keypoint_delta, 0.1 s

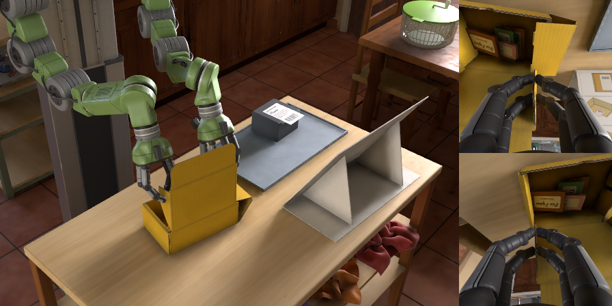R -141 908 1075, 21 92 -32, 87 -2 50, 0, tips 18 -6 146, 18 7 146, -18 7 146, -18 -6 145. L 10 908 1182, 24 92 -30, 75 2 66, 0, tips 18 5 146, 18 -10 146, -18 -7 146, -18 6 146. Base. Camera 1068, 1 59 81, 100 -3 0

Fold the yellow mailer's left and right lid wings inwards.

R516488474481511530481512530t500511495i500486493m500485493r500512495 L518488477483511531475512525t500490495i500514493m500515493r500486494 B500500500
